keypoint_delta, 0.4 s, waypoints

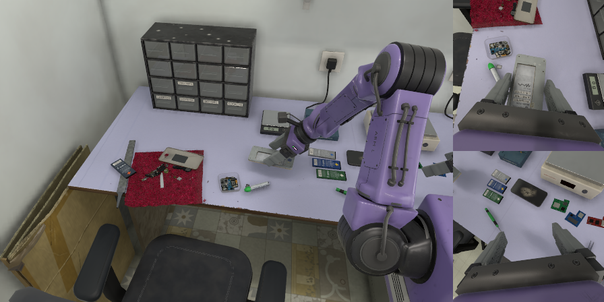R 580 601 614, -30 82 49, 86 0 51, 94. L 144 675 738, -61 77 20, 31 0 95, 69. Camera 756, 0 67 74, 100 0 0

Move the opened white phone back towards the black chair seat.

R500500500 L346499462469500456514500468
